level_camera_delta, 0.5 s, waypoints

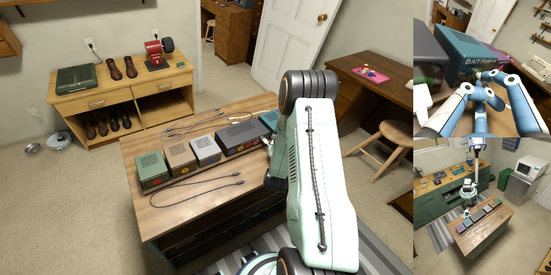R 337 613 558, 37 8 93, 93 3 -37, 15, tips 0 28 101, 8 1 142, -10 1 143. Base. Camera 1527, 0 75 67, 100 0 0

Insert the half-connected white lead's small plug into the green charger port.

R502499507500500500498t500500500i483495490m517496491 B500500500
